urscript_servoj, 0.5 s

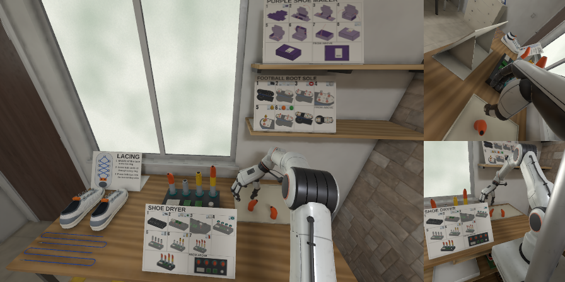R joints 10 42 74 9 93 -146, 671 25 177, 1 1 -100, -11 99 1, 57, tips 21 27 177, 34 105 178, 9 105 178, -14 57 94, -30 56 84. Torso joints 538. Base. Camera 34 163 853, 88 7 -46, 8 -100 0
servoj([0.1665, 0.7367, 1.2904, 0.1575, 1.6277, -2.5566])
rq_move(149)
set_thumb([0.021, 0.027, 0.177])
set_index([0.034, 0.105, 0.178])
set_middle([0.009, 0.105, 0.178])
set_ring([-0.014, 0.057, 0.094])
set_little([-0.030, 0.056, 0.084])
set_torso([0.538])
set_base([0.000, 0.000, 0.0000])

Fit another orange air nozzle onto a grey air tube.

servoj([0.2546, 1.0296, 0.8644, -0.0546, 1.9132, -2.7530])
set_base([0.000, 0.000, -0.0002])
